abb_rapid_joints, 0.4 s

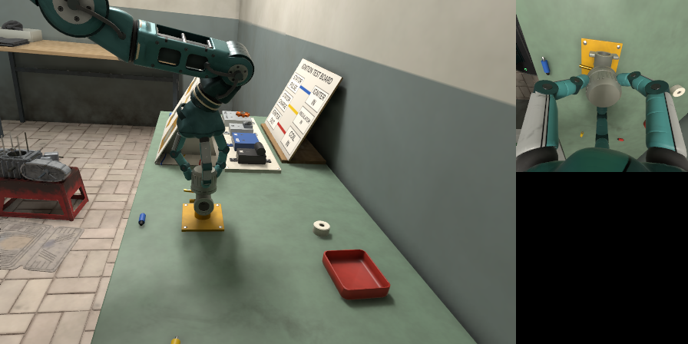R joints -7 43 38 20 -110 36, 540 83 906, 8 -4 -100, 89 -45 9, 47, tips 0 -30 152, 29 17 152, -27 15 152. Torso joints 812. Base. Camera 458 -610 1234, 26 88 -41, 97 -23 10
MoveAbsJ [-6.9,42.5,38.4,19.9,-109.9,35.9], vmax, fine, tool0;
g_MoveTo 46.6;
Set_thumb [0.0,-30.4,151.6];
Set_index [29.0,16.8,151.8];
Set_middle [-26.8,15.5,151.6];
Set_torso [811.6];
Set_base [0.0,0.0,0.0];

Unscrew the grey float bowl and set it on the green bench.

MoveAbsJ [-11.6,46.4,30.6,-5.8,-111.5,-9.9], vmax, fine, tool0;
g_MoveTo 32.2;
Set_thumb [0.0,-2.5,138.8];
Set_index [-8.0,-2.2,130.8];
Set_middle [7.5,-4.1,130.4];
